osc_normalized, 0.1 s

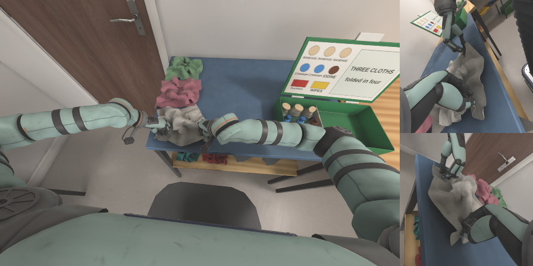R 385 21 844, -1 -1 -100, 80 60 -2, 0, tips 12 38 102, 18 44 104, 5 45 104. L 382 200 833, -1 2 -100, -45 89 2, 5, tips 13 -31 104, 18 -49 105, 4 -49 105. Base. Head 6 54. Camera 131 8 1341, 46 6 -88, 10 -99 -1

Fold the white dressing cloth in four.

[0.000, 0.000, 0.000, 0.000, 0.000, 0.000, 1.00, 0.000, 0.000, 0.000, 0.000, 0.000, 0.000, 0.000, 0.000, 0.000, 0.000, 0.008, 0.025, -0.001, -0.001, -0.014, 0.53, -0.002, 0.007, -0.001, 0.000, -0.013, 0.000, 0.000, -0.016, -0.003, 0.000, 0.000, 0.000, 0.000, 0.000]
